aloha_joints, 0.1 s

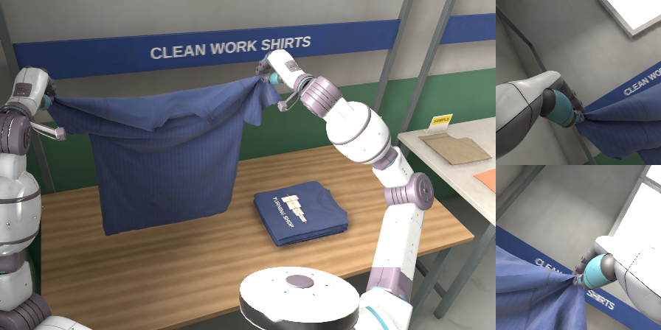R joints 148 43 -59 99 50 -70 46, 801 -152 699, 78 14 -62, 61 11 79, 0, tips 20 52 154, 29 67 156, 6 62 153. L joints 131 54 -28 86 66 -69 9, 794 448 705, 78 -17 -61, -60 13 -79, 0, tips 21 -49 154, 30 -63 155, 6 -63 155. Torso joints 281. Base. Camera -256 331 1262, 72 -31 -62, -34 -94 8
[2.287, 0.942, -0.483, 1.509, 1.148, -1.197, 0.160, 0.00, 0.021, -0.049, 0.154, 0.030, -0.063, 0.155, 0.006, -0.063, 0.155, 2.589, 0.752, -1.025, 1.734, 0.871, -1.220, 0.801, 0.00, 0.020, 0.052, 0.154, 0.029, 0.067, 0.156, 0.006, 0.062, 0.153, 0.281, 0.000, 0.000, 0.000]

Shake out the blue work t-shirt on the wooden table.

[2.287, 0.939, -0.485, 1.502, 1.151, -1.198, 0.154, 0.00, 0.025, -0.081, 0.139, 0.028, -0.042, 0.145, 0.007, -0.052, 0.149, 2.587, 0.750, -1.026, 1.728, 0.876, -1.221, 0.797, 0.00, 0.025, 0.085, 0.139, 0.028, 0.043, 0.145, 0.007, 0.054, 0.149, 0.281, 0.000, 0.000, 0.000]
